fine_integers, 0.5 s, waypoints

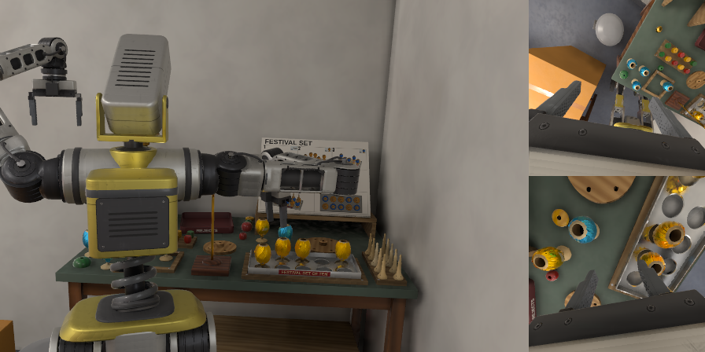R 310 -435 123, 3 -12 -99, -95 -31 1, 65. L 430 223 423, 0 0 -100, -2 -100 0, 110. Base. Camera -972 -19 547, 94 -27 -20, -27 -96 4
30991,-43534,12265,24714,-18002,1485,6456,43034,22276,42259,31401,-241,13,11000,0,0,0

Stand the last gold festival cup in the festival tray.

45467,-42914,10725,26866,-16223,11,6456,42991,22273,42317,31398,-247,16,11000,-1,4,-3
